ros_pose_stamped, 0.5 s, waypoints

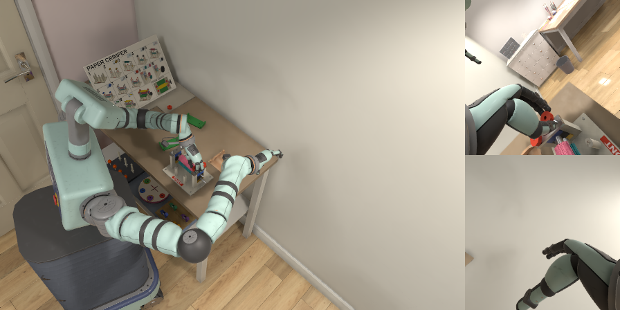R 648 -240 313, 47 7 -88, 87 13 48, 81, tips 13 -10 103, 18 89 104, 3 90 105. L 449 -43 142, 2 -1 -100, -35 94 -2, 16, tips 13 -23 104, 20 -51 106, 5 -54 106. Base. Camera 81 -863 1363, 34 52 -78, 89 -45 9
right_pose: {position: {x: 0.6476, y: -0.2395, z: 0.3129}, orientation: {x: 0.632, y: 0.735, z: 0.187, w: 0.162}}
right_gripper: {position: 0.0806}
right_thumb: {thumb_x: 0.0126, thumb_y: -0.0104, thumb_z: 0.1033}
right_index: {index_x: 0.0178, index_y: 0.0890, index_z: 0.1043}
right_middle: {middle_x: 0.0034, middle_y: 0.0896, middle_z: 0.1053}
left_pose: {position: {x: 0.4493, y: -0.0427, z: 0.1416}, orientation: {x: -0.177, y: 0.984, z: -0.007, w: 0.008}}
left_gripper: {position: 0.0162}
left_thumb: {thumb_x: 0.0127, thumb_y: -0.0234, thumb_z: 0.1043}
left_index: {index_x: 0.0202, index_y: -0.0508, index_z: 0.1055}
left_middle: {middle_x: 0.0054, middle_y: -0.0536, middle_z: 0.1057}
base: {forward: 0.0000, left: 0.0000, turn_left: 0.000}

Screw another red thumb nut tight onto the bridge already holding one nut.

right_pose: {position: {x: 0.6475, y: -0.2398, z: 0.3128}, orientation: {x: 0.632, y: 0.734, z: 0.188, w: 0.160}}
left_pose: {position: {x: 0.4485, y: -0.0421, z: 0.1308}, orientation: {x: -0.177, y: 0.984, z: -0.001, w: 0.003}}
left_gripper: {position: 0.0009}
left_thumb: {thumb_x: 0.0131, thumb_y: -0.0316, thumb_z: 0.1023}
left_index: {index_x: 0.0194, index_y: -0.0474, index_z: 0.1045}
left_middle: {middle_x: 0.0052, middle_y: -0.0485, middle_z: 0.1037}
base: {forward: -0.0002, left: 0.0001, turn_left: 0.000}
